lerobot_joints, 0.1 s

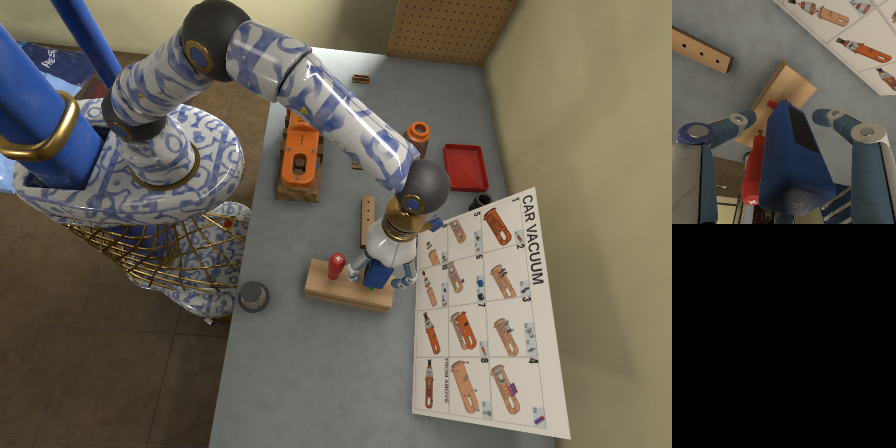R joints 16 40 -13 70 0 70 66, 556 -259 944, -6 -14 -99, -4 -99 14, 72, tips 0 -44 147, 39 22 147, -38 22 146. Torso joints 470. Base. Camera 434 -481 1582, 6 44 -90, 100 5 8
{"j1.pos": 16.1, "j2.pos": 40.0, "j3.pos": -13.2, "j4.pos": 70.3, "j5.pos": -0.1, "j6.pos": 70.2, "j7.pos": 66.4, "grip.pos": 51, "thumb_x.pos": 0.0, "thumb_y.pos": -43.7, "thumb_z.pos": 146.6, "index_x.pos": 38.8, "index_y.pos": 22.2, "index_z.pos": 146.6, "middle_x.pos": -37.9, "middle_y.pos": 21.8, "middle_z.pos": 146.3, "t1.pos": 470.2, "forward.pos": 0.0, "left.pos": 0.0, "turn_left.pos": 0.0}

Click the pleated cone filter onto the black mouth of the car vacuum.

{"j1.pos": 16.1, "j2.pos": 38.9, "j3.pos": -13.4, "j4.pos": 67.1, "j5.pos": -0.2, "j6.pos": 74.4, "j7.pos": 66.1, "grip.pos": 51, "thumb_x.pos": 0.0, "thumb_y.pos": -43.8, "thumb_z.pos": 146.7, "index_x.pos": 38.4, "index_y.pos": 22.0, "index_z.pos": 146.5, "middle_x.pos": -38.6, "middle_y.pos": 21.5, "middle_z.pos": 146.4, "t1.pos": 470.3, "forward.pos": 0.2, "left.pos": 0.0, "turn_left.pos": 0.0}
